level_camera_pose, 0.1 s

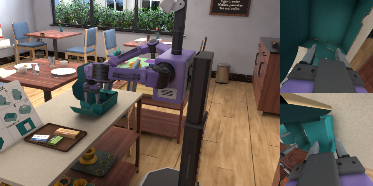R -215 634 1680, -16 88 -44, 30 47 83, 54. L -287 633 1464, -1 100 1, 95 1 -32, 66. Base. Camera 722, 1 36 93, 100 -3 0
R446658670484588456530547583054 L428658616499600501595501468066 B500500500

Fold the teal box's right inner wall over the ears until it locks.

R444662665490597479533523591049 L428660616500600501595500468066
